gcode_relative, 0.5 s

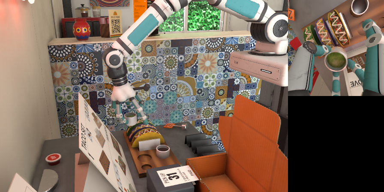R 652 -33 967, -22 -4 -97, 96 16 -23, 48, tips 0 -31 146, 89 -29 145, 19 26 146, -19 26 146, -95 -31 143. Base. Camera 819 860 1360, -23 -92 -32, -97 25 -2

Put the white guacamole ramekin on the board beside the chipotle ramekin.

G91 G1 X-21.5 Y71.4 Z-12.0 A0.1 B0.1 C20.2 S34.0
